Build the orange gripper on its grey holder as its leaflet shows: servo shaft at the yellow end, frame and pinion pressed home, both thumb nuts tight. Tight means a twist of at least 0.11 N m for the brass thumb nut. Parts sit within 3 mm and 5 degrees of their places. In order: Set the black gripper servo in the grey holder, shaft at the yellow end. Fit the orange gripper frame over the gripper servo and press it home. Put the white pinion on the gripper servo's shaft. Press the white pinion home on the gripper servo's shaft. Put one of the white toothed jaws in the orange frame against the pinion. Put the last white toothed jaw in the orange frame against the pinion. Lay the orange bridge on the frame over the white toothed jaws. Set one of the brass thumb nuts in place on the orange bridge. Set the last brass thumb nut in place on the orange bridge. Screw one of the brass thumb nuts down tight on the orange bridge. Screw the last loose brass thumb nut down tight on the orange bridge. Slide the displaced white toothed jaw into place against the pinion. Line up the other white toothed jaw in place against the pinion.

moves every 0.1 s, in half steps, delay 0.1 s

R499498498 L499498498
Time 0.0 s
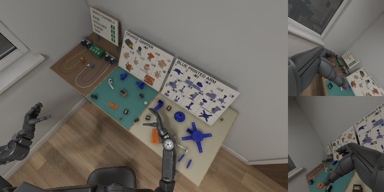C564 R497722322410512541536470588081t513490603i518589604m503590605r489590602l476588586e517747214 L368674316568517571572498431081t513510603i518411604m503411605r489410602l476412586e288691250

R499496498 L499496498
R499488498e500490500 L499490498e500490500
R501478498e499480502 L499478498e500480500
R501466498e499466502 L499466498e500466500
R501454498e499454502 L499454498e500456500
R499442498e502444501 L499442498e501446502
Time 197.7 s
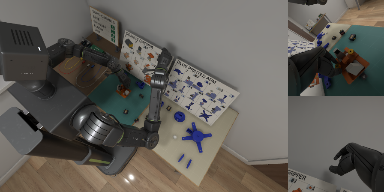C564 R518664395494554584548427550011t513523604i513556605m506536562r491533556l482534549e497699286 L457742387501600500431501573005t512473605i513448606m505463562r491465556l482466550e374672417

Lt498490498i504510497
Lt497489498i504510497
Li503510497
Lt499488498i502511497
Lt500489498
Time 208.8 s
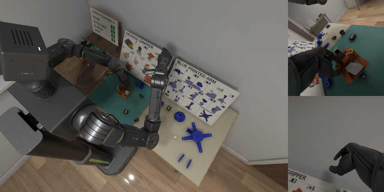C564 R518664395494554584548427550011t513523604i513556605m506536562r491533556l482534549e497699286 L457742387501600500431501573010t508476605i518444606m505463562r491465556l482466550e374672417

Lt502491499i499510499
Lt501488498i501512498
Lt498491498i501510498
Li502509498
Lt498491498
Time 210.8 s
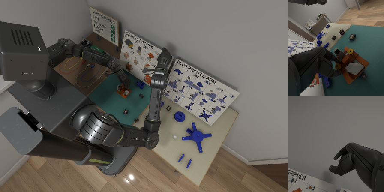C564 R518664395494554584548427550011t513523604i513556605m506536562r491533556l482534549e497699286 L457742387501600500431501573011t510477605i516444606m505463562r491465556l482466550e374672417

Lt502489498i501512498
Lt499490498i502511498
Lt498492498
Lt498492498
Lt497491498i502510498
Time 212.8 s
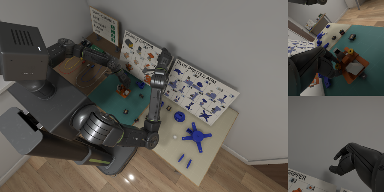C564 R518664395494554584548427550011t513523604i513556605m506536562r491533556l482534549e497699286 L457742387501600500431501573011t511477605i514443606m505463562r491465556l482466550e374672417

Lt501489498i501512498
Lt499491498
Lt498492498i502510498
Lt498491498i503510497
Lt498490498i504510497
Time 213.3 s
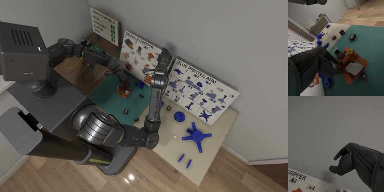C564 R518664395494554584548427550011t513523604i513556605m506536562r491533556l482534549e497699286 L457742387501600500431501573005t512473605i513448606m505463562r491465556l482466550e374672417

Lt497490498i504510497
Lt497489498i503510497
Lt498488498i502510497
Li501511497
Lt501489498
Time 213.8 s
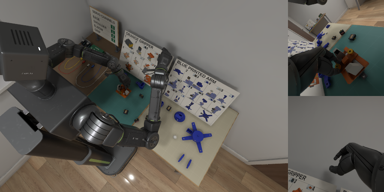C564 R518664396494554584548427550011t513523604i513556605m506536562r491533556l482534549e497699286 L457742387501600500431501573001t506471605i520450606m505463562r491465556l482466550e374672417

Lt496500500i503500500
Lt495502500i505497500
Lt496503500i504496500
Lt501505500i500494501
Lt507507500i493493500
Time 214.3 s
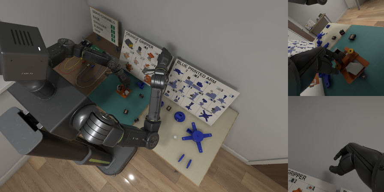C564 R518664395494554584548427550011t513523604i513556605m506536562r491533556l482534549e497699286 L457742387501600500431501573001t500471605i525450606m505463562r491465556l482466550e374672417

Lt512506500i488494500
Lt511503500i489498500
Lt507498499i494502500
Lt503492499i499508499
Lt501489498i501512498
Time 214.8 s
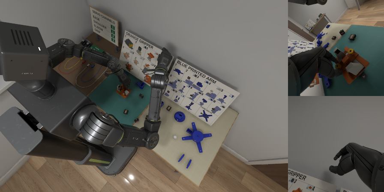C564 R518664395494554584548427550011t513523604i513556605m506536562r491533556l482534549e497699286 L457742387501600500431501573010t513476605i513444606m505463562r491465556l482466550e374672417

Lt498491498i501511498
Lt498492498
Lt498491498i502510497
Lt498491498i503510497
Lt498490498i504510497
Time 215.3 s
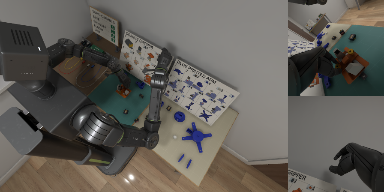C564 R518664395494554584548427550011t513523604i513556605m506536562r491533556l482534549e497699286 L457742387501600500431501573004t512473605i513448606m505463562r491465556l482466550e374672417

Lt498489498i504510497
Lt498488498i503511497
Li502511497
Lt500489498
Lt497498500i503502500
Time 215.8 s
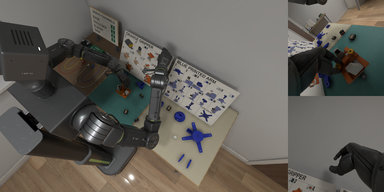C564 R518664395494554584548427550011t513523604i513556605m506536562r491533556l482534549e497699286 L457742387501600500431501573001t506470605i520451606m505463562r491465556l482466550e374672417

Lt496501500i504499500
Lt495502500i504497500
Lt498504500i501495500
Lt504506500i495493500
Lt511507500i490494500
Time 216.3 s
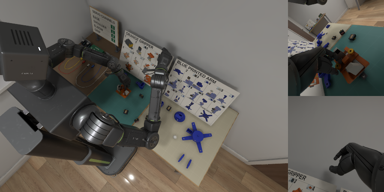C564 R518664395494554584548427550011t513523604i513556605m506536562r491533556l482534549e497699286 L457742387501600500431501573002t500471605i525449606m505463562r491465556l482466550e374672417

Lt512505500i488496500
Lt509501499i492500500
Lt504495499i497506499
Lt502490498i501511498
Lt501489498i502512498
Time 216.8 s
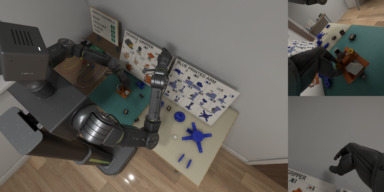C564 R518664395494554584548427550011t513523604i513556605m506536562r491533556l482534549e497699286 L457742387501600500431501573009t513475605i513445606m505463562r491465556l482466550e374672417

Lt498491498
Li502509497
Lt497491498i502509497
Lt497490498i503510497
Li503510497
